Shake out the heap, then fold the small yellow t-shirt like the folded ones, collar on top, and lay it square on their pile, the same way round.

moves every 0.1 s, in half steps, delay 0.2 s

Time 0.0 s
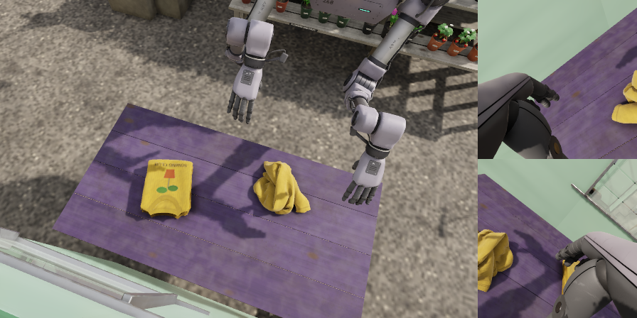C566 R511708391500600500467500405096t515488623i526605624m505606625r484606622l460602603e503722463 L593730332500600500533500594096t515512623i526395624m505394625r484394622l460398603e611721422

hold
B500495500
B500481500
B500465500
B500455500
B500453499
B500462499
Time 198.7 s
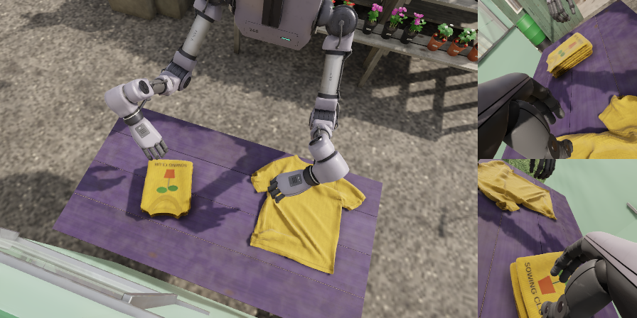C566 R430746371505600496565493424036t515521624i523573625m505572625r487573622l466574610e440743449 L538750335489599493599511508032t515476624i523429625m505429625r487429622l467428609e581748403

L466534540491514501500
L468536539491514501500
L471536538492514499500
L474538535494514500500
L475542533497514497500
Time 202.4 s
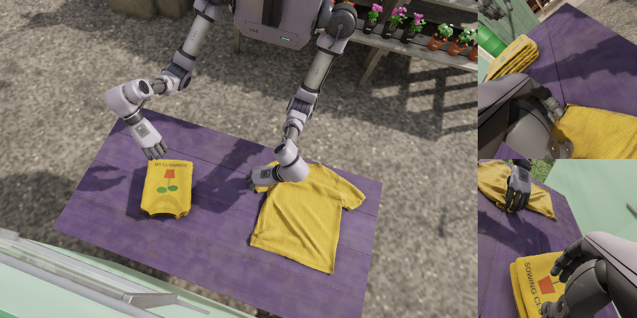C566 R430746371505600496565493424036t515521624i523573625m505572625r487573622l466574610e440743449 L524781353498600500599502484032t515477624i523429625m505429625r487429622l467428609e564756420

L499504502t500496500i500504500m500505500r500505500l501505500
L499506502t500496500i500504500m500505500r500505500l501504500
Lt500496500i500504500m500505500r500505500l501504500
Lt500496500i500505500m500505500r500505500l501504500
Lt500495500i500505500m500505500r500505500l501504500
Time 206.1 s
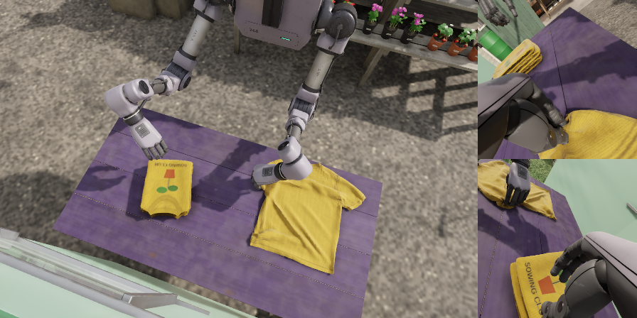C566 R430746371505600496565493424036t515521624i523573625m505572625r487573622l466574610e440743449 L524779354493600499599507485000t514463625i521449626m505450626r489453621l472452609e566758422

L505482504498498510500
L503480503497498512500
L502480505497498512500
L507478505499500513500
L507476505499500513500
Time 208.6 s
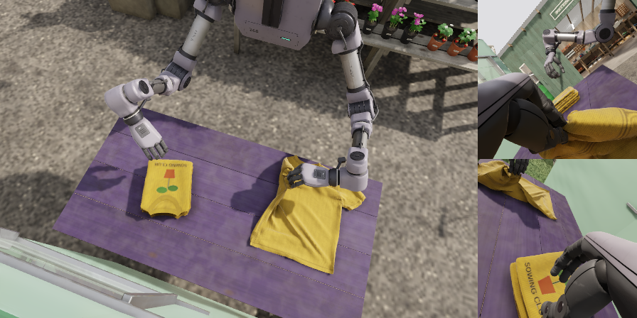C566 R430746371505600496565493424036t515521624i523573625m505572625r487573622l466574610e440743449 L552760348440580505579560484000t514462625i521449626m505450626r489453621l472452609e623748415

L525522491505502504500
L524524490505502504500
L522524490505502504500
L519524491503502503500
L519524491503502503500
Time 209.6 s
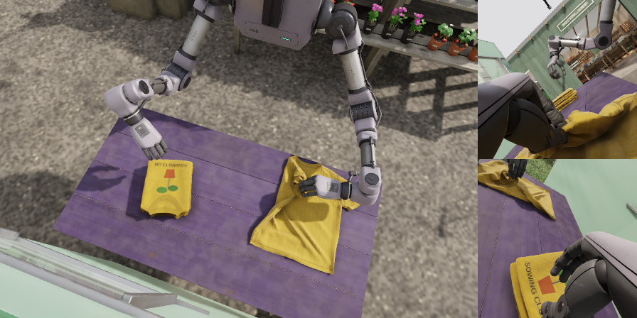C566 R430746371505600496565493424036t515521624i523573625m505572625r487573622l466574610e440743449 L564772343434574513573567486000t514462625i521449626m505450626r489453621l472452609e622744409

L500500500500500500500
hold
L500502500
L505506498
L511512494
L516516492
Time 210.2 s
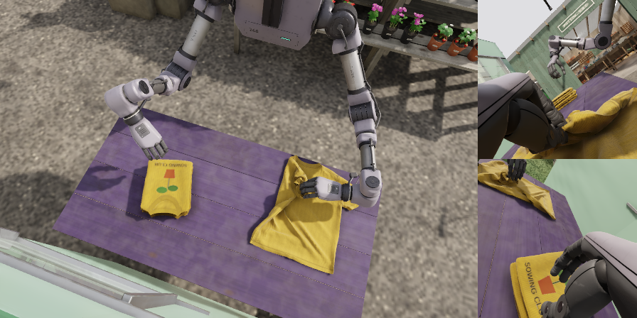C566 R430746371505600496565493424036t515521624i523573625m505572625r487573622l466574610e440743449 L565773343434574513573567486000t514462625i521449626m505450626r489453621l472452609e621744409

L514516493
L508510497
L503504499
hold
hold
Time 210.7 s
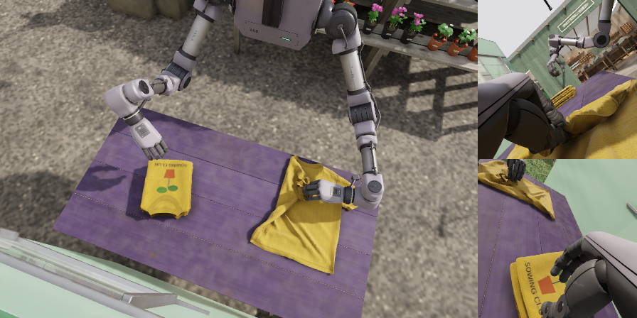C566 R430746371505600496565493424036t515521624i523573625m505572625r487573622l466574610e440743449 L568776341434574513573567486000t514462625i521449626m505450626r489453621l472452609e620743407

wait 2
Lm500514492l500499500
Lt505470485i499513494m500506495r499493501l499494501
Lt502496496i501495499m500489500r499486501l496482502
Lt501515499i502481499m500481499r498477501l496480501
Lt501520500i502480499m500483499r499484500l496480499
Lt501521501i502482499m500486499r499491499l498490499
Lt500508501i501493500m500494500r499494499l499495499
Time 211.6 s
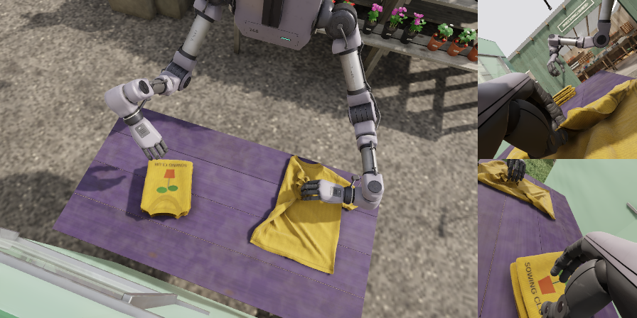C566 R430746371505600496565493424036t515521624i523573625m505572625r487573622l466574610e440743449 L568776341434574513573567486015t515467623i522438625m505436626r488435623l468434611e620743407

Li500499500
Lr500497500
Lt500499500
Li500501500
hold
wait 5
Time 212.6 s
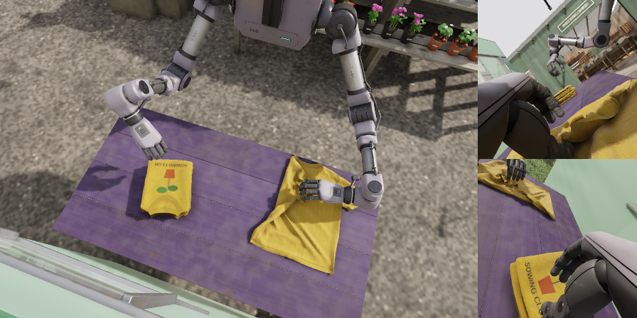C566 R430746371505600496565493424036t515521624i523573625m505572625r487573622l466574610e440743449 L568776341434574513573567486037t515479625i523428625m505427625r487427622l466426609e620743407

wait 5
L503498499
L508490497
L516482494
L523474492
L525470493
L520470493
L513472495
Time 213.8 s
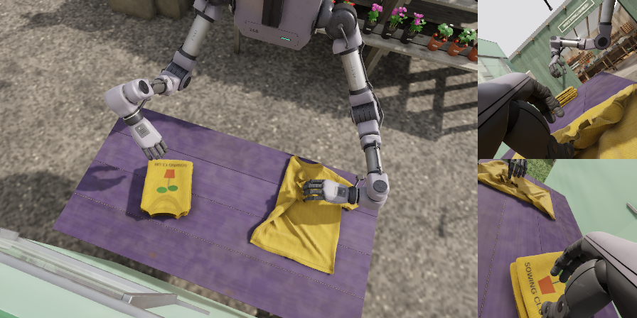C566 R430746371505600496565493424036t515521624i523573625m505572625r487573622l466574610e440743449 L571772340434574513573567486037t515479625i523428625m505427625r487427622l466426609e622741406

L507472494498496495500
L499474493495494491500
L495476491494492489500
L490476487492490488500
L487478479492490488500
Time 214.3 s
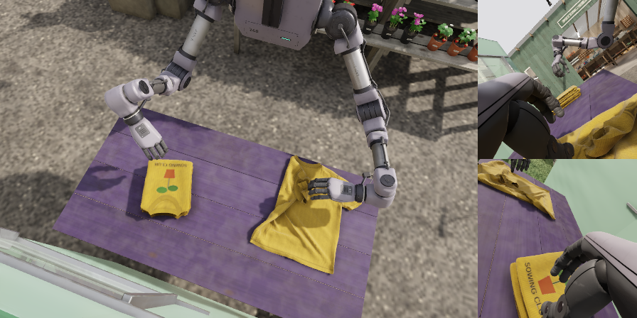C566 R430746371505600496565493424036t515521624i523573625m505572625r487573622l466574610e440743449 L574765338437577510576564486037t515479625i523428625m505427625r487427622l466426609e627739407

L484478471492490488500
L478478465492490488500
L472480462492490488500
L469482461492490488500
L466486457492492488500
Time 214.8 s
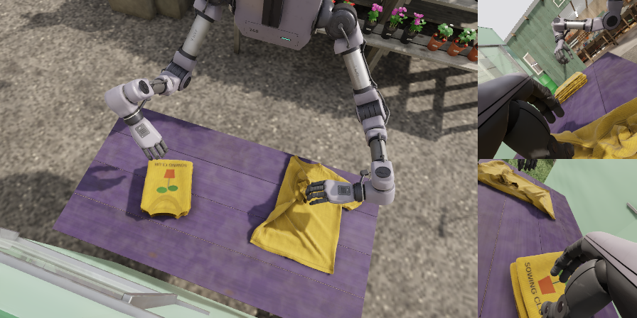C566 R430746371505600496565493424036t515521624i523573625m505572625r487573622l466574610e440743449 L570759331446584499584554489037t515479625i523428625m505427625r487427622l466426609e626739406

L464488457491492490500
L461490458493492491500
L461492460493492491500
L460494461495492491500
L465498466495494491500
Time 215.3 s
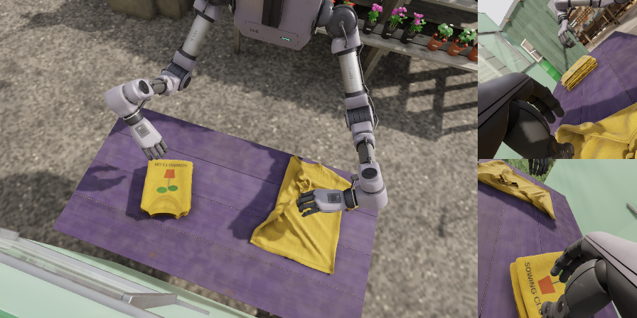C566 R430746371505600496565493424036t515521624i523573625m505572625r487573622l466574610e440743449 L561756320455588490589545493037t515479625i523428625m505427625r487427622l466426609e615739399

L469500472496496494500
L479498483497496497500
hold
hold
hold
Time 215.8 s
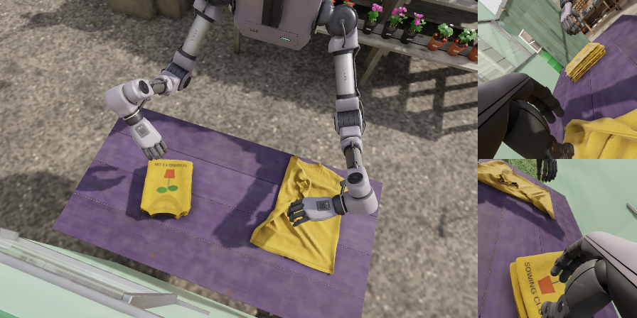C566 R430746371505600496565493424036t515521624i523573625m505572625r487573622l466574610e440743449 L553756313460590485592540496037t515479625i523428625m505427625r487427622l466426609e603738394

B501501500
B505509500
B513521500
B520532499
B522535499
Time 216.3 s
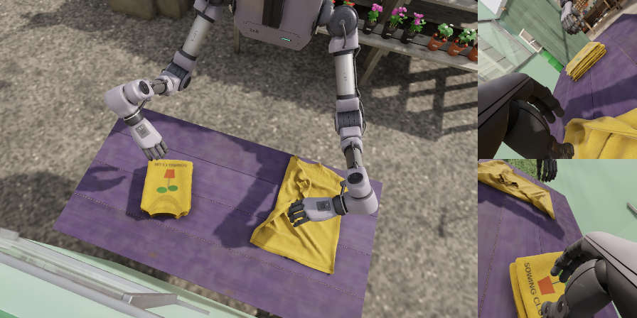C566 R431746370505600496565494424036t515521624i523573625m505572625r487573622l466574610e441743448 L554756312460590485591540496037t515479625i523428625m505427625r487427622l466426609e604738393

B517528500
L496504505 B509515500
hold
hold
hold
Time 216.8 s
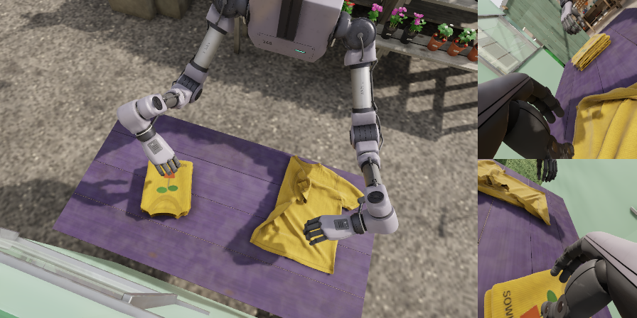C566 R442746356505600495565493424036t515521624i523573625m505572625r487573622l466574610e452743435 L565755298460590484592540495037t515479625i523428625m505427625r487427622l466426609e614738380

hold
hold
hold
hold
hold
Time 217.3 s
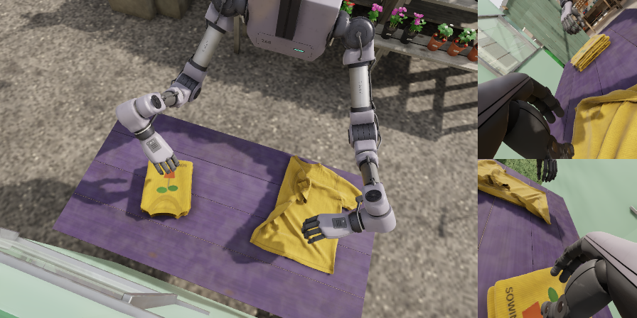C566 R441746357505600496565493424036t515521624i523573625m505572625r487573622l466574610e451743436 L564756299460590485592540496037t515479625i523428625m505427625r487427622l466426609e614738380

hold
L481500503499500497500t500503500i500497500m500497500r500497500l499497500
L461500505500500496500t500505500i500495500m500495500r500495500l499495500
L446502505500498494500
L439502505499498493500
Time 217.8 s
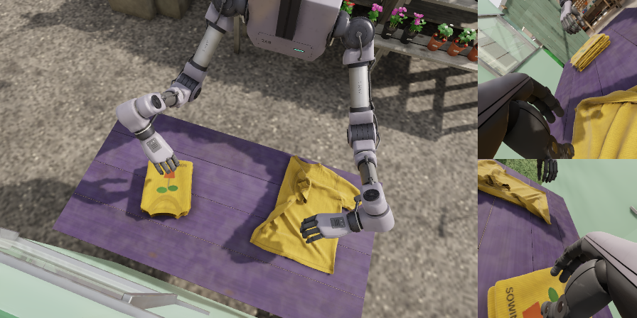C566 R441746357505600496565493424036t515521624i523573625m505572625r487573622l466574610e451743436 L562756299461591484592539495040t515481625i523426625m505426625r487426622l466425609e613738381

L437504506498498490500
L437508506498498490500
L433510504499498491500
L433512504500498489500
L436514503498498488500
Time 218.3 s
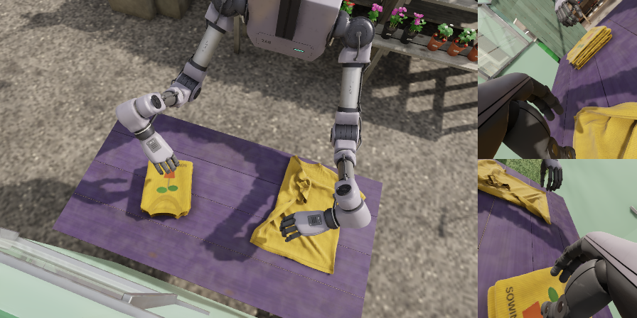C566 R441746358505600496565493424036t515521624i523573625m505572625r487573622l466574610e451743436 L546757301468593483595532497046t515484624i523423625m505422625r486422622l465422609e599741381

L439516505498498488500
L444518505498498488500
L447520502498498488500
L450520501498498488500
L455522498498498488500
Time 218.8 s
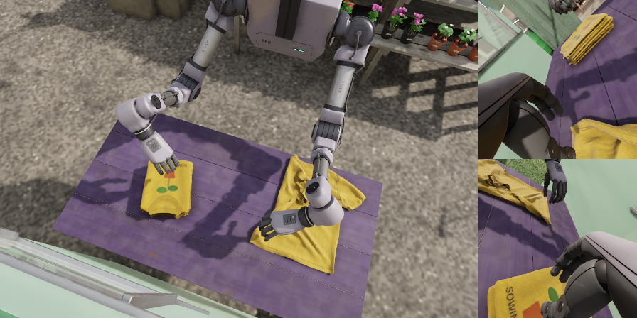C566 R441746358505600496565493424036t515521624i523573625m505572625r487573622l466574610e451743436 L531762302478596482598522498046t515484624i523423625m505422625r486422622l465422609e582740383

L460526498500498485500
L464530498503496482500
L471532497503496482500
L479536498503498484500
L490538498502498490500
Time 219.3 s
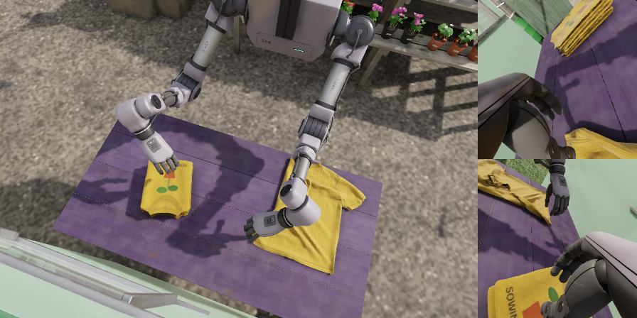C566 R441746357505600496565493424036t515521624i523573625m505572625r487573622l466574610e451743436 L520769301493598483600507501046t515484624i523423625m505422625r486422622l465422609e567735383

L498542499
L501538498
L503538499
L501522498
hold
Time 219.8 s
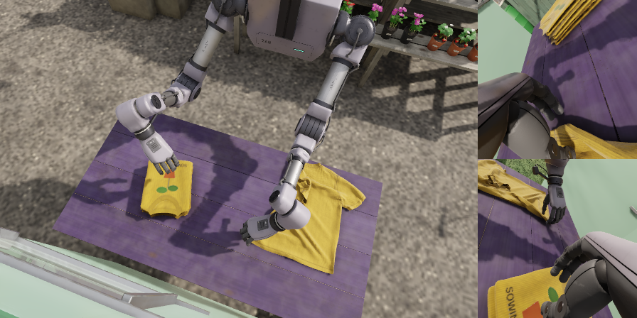C566 R441746358505600496565493424036t515521624i523573625m505572625r487573622l466574610e451743436 L519779301498599484600503502046t515484625i523423625m505422625r486422622l465422609e565733383

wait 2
Lt500496500i500501500m500502500r500502500l500501500
Lt500493500i500504500m500505500r500505500l501504500
Lm500505500
Lt500495500i500504500m500505500r500505500l501504500
Lt500496500i500504500m500505500r500505500l501505500
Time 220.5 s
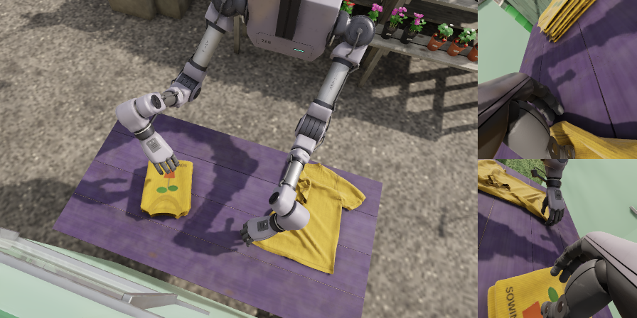C566 R441746358505600496565493424036t515521624i523573625m505572625r487573622l466574610e451743436 L519780301497599484600503502042t515481625i523424625m505424625r487424622l466423609e566733383

Lt500496500i500504500m500505500r500505500
Lt500496500i500504500m500505500r500505500l501505500
Lt500495500i500504500m500505500r500505500l501505500
Lt500495500i500504500m500505500r500505500l501505500
Lt500495500i500504500m500505500r500505500l501505500
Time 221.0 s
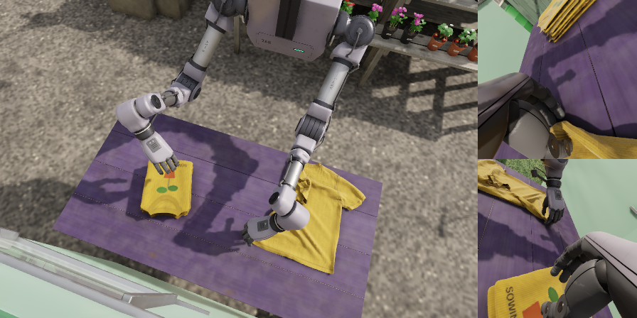C566 R441746358505600496565493424036t515521624i523573625m505572625r487573622l466574610e451743436 L519780301497599484600503502028t515474625i523430625m505432625r487432622l467430609e566733383

Lt500495500i500504500m500505500r500505500l501505500
Lt500495500i500504500m500505500r500505500l501505500
Lt500495500i500504500m500505500r500505500l501505500
Lt500495500i500504501m500506500r500505500l501506500
Lt500495500i500504501m500506500r500505500l501506500
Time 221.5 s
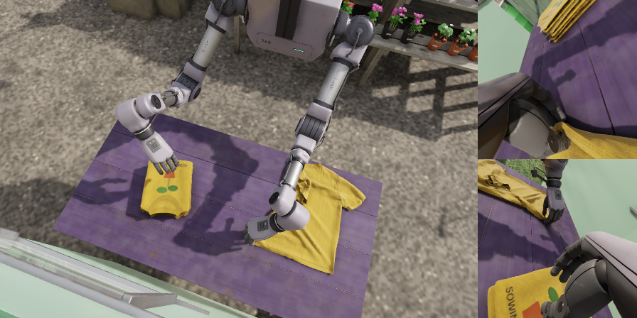C566 R441746358505600496565493424036t515521624i523573625m505572625r487573622l466574610e451743436 L519780301497599484600503502012t515466625i522437625m505441626r488441622l469439609e566733383

Lt500494500i500505500m500506500r500505500l501506500
Lt500494499i499507499m500506499r500505500l501506500
Lt500493499i499507499m500506499r500505500l501506500
Lt500493499i499506500m500507499r500505500l501505500
Lt500497499i499506500r500504500
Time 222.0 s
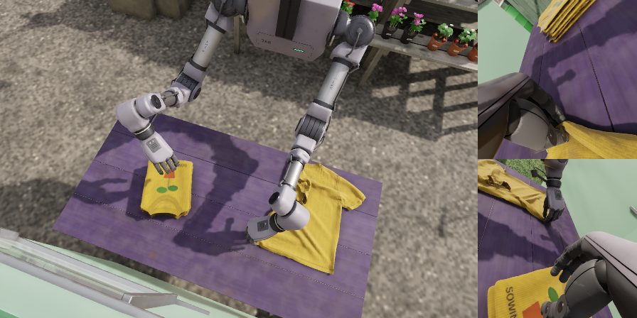C566 R441746357505600496565493424036t515521624i523573625m505572625r487573622l466574610e451743436 L519780301497599484600503502001t515461625i521444626m505447626r489448622l471448610e566733383

Li499507498m500503498
Lt502485496i499507497m500506497
Lt504469488i499512494m500510495
Lt506455478i498519490m500513493
Lt507452474i498522489m500515492
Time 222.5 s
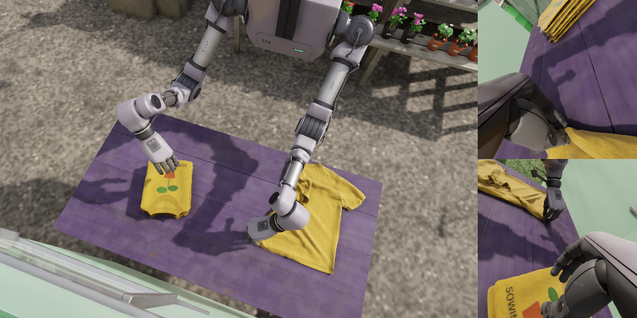C566 R441746357505600496565493424036t515521624i523573625m505572625r487573622l466574610e451743436 L519780301497599484600503502000t514463626i521450625m505449627r489453622l472452610e566733383

hold
Li498524488m500516491
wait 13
L503492499498502504500
L507484499497502507500
L512478497495502511500
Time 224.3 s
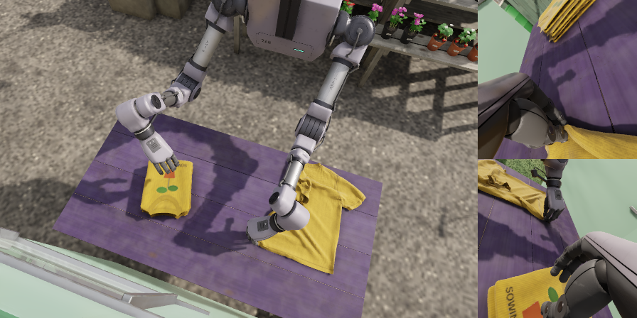C566 R441746357505600496565493424036t515521624i523573625m505572625r487573622l466574610e451743436 L519780301497599484600503502000t514460626i521448626m505448627r489453622l472452610e566733383

L513478495495502513500
L516480494494502515500
L518484494496502516500
L522488494493504517500
L525490493493504517500
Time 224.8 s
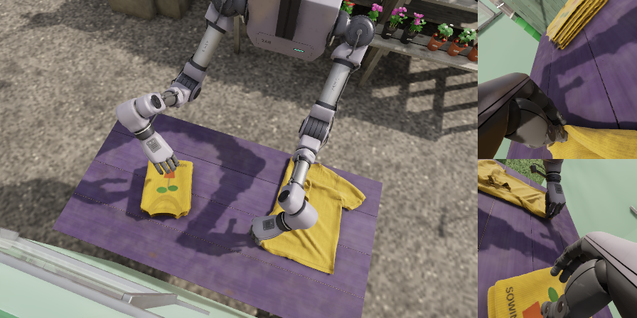C566 R441746357505600496565493424036t515521624i523573625m505572625r487573622l466574610e451743436 L521775300487597479599513500000t513460626i521448626m505448628r489453622l472452610e570737384

L528492490492504518500
L531494489492504518500
L533498490492504518500
L534500491492504518500
L532504492493504517500
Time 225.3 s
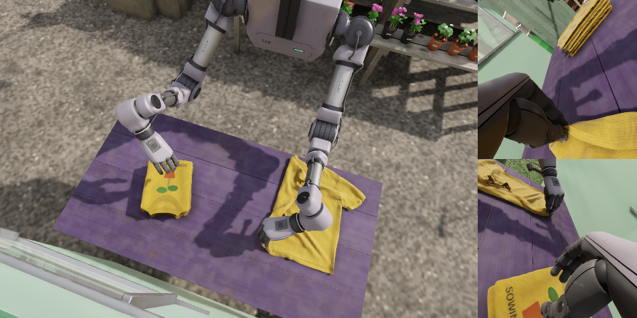C566 R441746357505600496565493424036t515521624i523573625m505572625r487573622l466574610e451743436 L528772297470592473595529494000t513459625i521448626m505448627r489453622l472452610e583741384

L533508490493504517500
L530516491494504515500
L527520492493504512500
L525520493493504512500
L519516495496502509500
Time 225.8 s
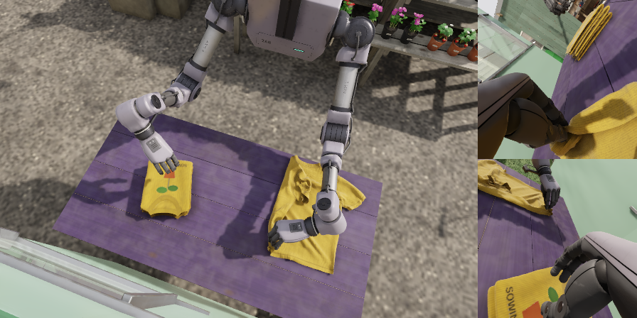C566 R441746357505600496565493424036t515521624i523573625m505572625r487573622l466574610e451743436 L535774295458585470591541489000t513459625i521448626m505448627r489453622l472452610e591742383

L512510497498502506500
hold
hold
hold
L498504499t508457475m500516491
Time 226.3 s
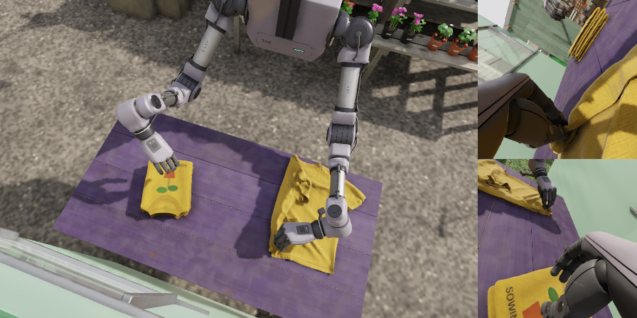C566 R441746358505600496565493424036t515521624i523573625m505572625r487573622l466574610e451743436 L539777293451581467587547486000t513459625i521448626m505448627r489453622l472452610e595741382

L497506501t505469485i499514493m500508494r500494501l499495500
L497508501t503495496i500496499m500493498r499487501l497484501
L497508501t502516499i501485500m500483498r498479500l496482500
Lt502520499i502483500m500484498l497484500
L500500500t501521500i501485499m500487499r499490499
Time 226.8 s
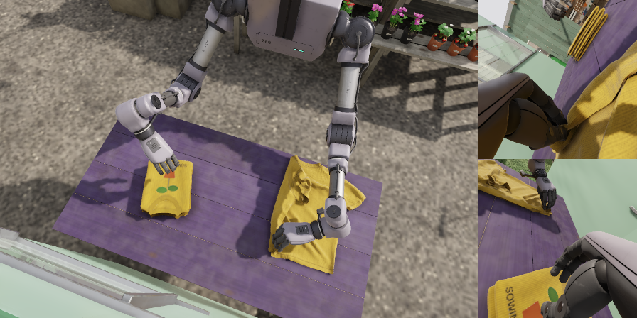C566 R441746357505600496565493424036t515521624i523573625m505572625r487573622l466574610e451743436 L538778293451581468587547486000t514458624i521444626m505444626r488444623l470442610e595741382

Lt500509500i501494499m500495500r500496500l499495499
Lt500501501i500499500m500499501r500498500
hold
Li500501500m500501500
hold
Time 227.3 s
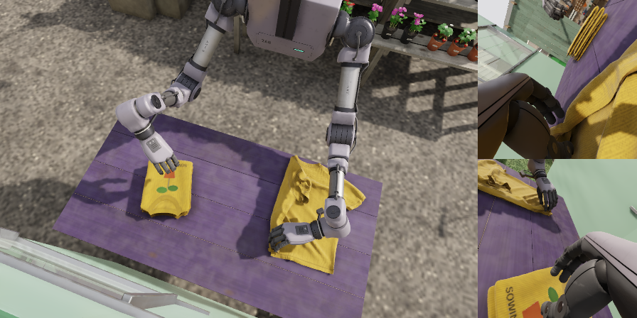C566 R441746357505600496565493424036t515521624i523573625m505572625r487573622l466574610e451743436 L538778294451581468587547486033t515477624i523429625m505429625r487430622l467429609e595741382

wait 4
L500498500
L504488500
L508476497
L513468495
L513462495
L515466495501500498500
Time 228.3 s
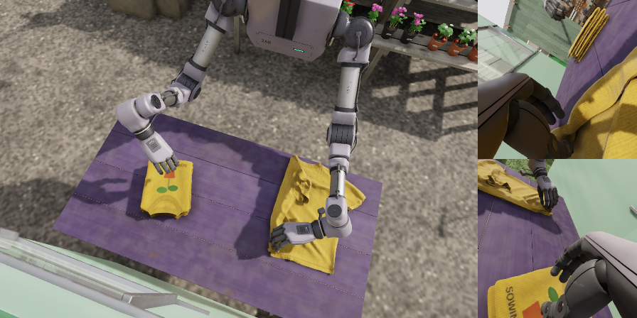C566 R441746358505600496565493424036t515521624i523573625m505572625r487573622l466574610e451743436 L539776293451581467587547486031t515476625i523430625m505430625r487430622l467429609e595741382

L514470497504502495500
L515472500506502492500
L519472501507502490500
L522474509507504490500
L524476515507504488500
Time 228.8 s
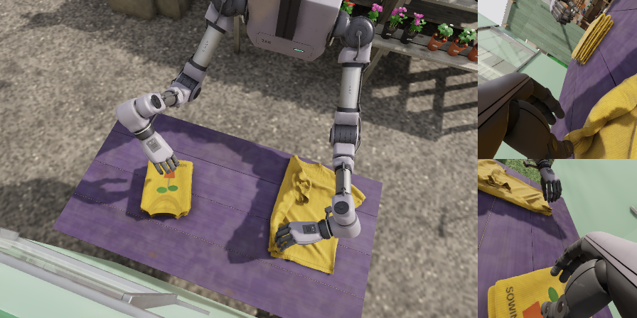C566 R441746358505600496565493424036t515521624i523573625m505572625r487573622l466574610e451743436 L543768292454583470589544486031t515476625i523430625m505430625r487430622l467429609e598740380

L526476522507504488500
L527476529509504489500
L531478535510504487500
L531480539508504486500
L533482546507504488500
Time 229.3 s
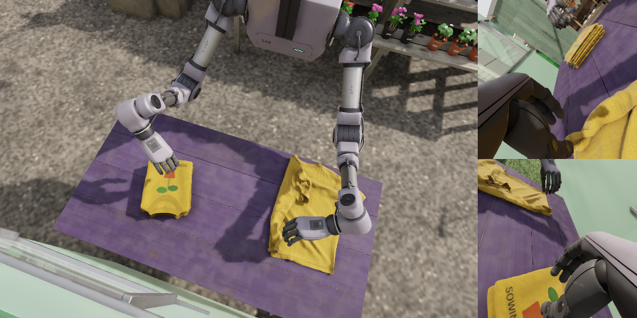C566 R441746357505600496565493424036t515521624i523573625m505572625r487573622l466574610e451743436 L551761298463590477593534486031t515476625i523430625m505430625r487430622l467429609e602740381

L533484551509504489500
L534486553509504489500
L533488555508504490500
L534490558508504490500
L532494557508504490500
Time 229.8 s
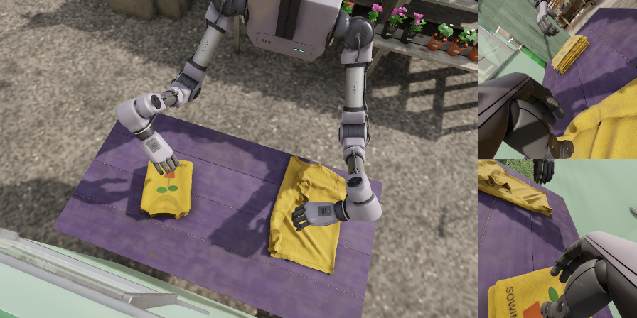C566 R441746358505600496565493424036t515521624i523573625m505572625r487573622l466574610e451743436 L559757309472595484595526485031t515476625i523430625m505430625r487430622l467429609e608744385

L531494556507504490500
L528496553506504492500
L526498548505502493500
L520500541505502493500
L511500524
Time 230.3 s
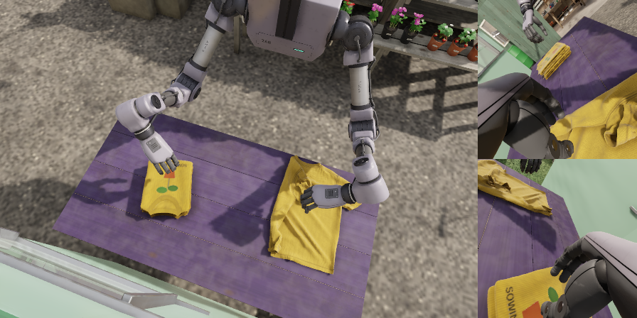C566 R441746357505600496565493424036t515521624i523573625m505572625r487573622l466574610e451743436 L567755325480597490597518483031t515476625i523430625m505430625r487430622l467429609e620747392

L503500508
L500500500502500501500
hold
L499500502t500497499i500501500m500502500r500502500l500501500
L492502510499500497500t500494499i500505500m500505500r501506500l501505500
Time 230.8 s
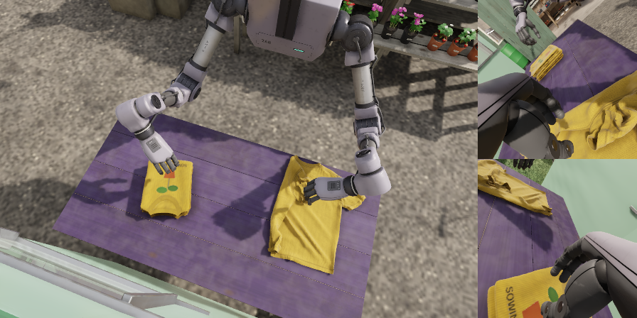C566 R441746357505600496565493424036t515521624i523573625m505572625r487573622l466574610e451743436 L570755330483598492597515483031t515476625i523430625m505430625r487430622l467429609e625747394

L483508519i499508500m500508500l502508500
L476512527498500495500i500504500m500505500r501506500l501505500
L474518530497502492500t499497500i500505500m500505500r500506500l501504500
L473520534497502492500i500504500m500504500l501503500
L470522535497502492500t500497500m500503500
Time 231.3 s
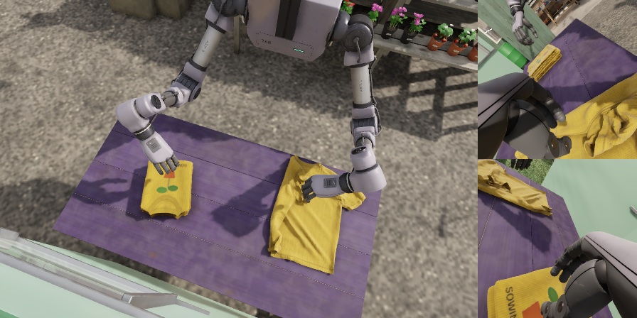C566 R441746357505600496565493424036t515521624i523573625m505572625r487573622l466574610e451743436 L568756334485599492598513483019t516471624i522436625m505437625r488436622l468436609e622750397

L469526537497500492500t500497500
L469530537497500492500t500498500i500501500m500501500
L471532538497502492500t501492498i500505499m500503499
L472532536499502491500t500499500i500501500m500499500
L473534532505500493500t500496499i500502499m500501499
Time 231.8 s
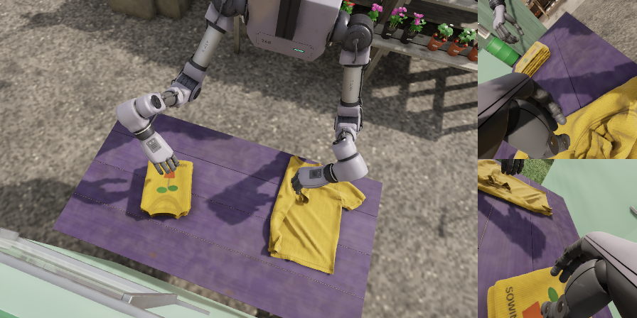C566 R441746357505600496565493424036t515521624i523573625m505572625r487573622l466574610e451743436 L560763343492599488598506481012t515467624i522440625m505441625r488440622l469439609e609758405

L475536529509500495500t500502501i500497500m500499500
L485536520510500496500t500502501
L494536508512500497500i500498501m500499501
L499534502512500497500
L501530498510500496500
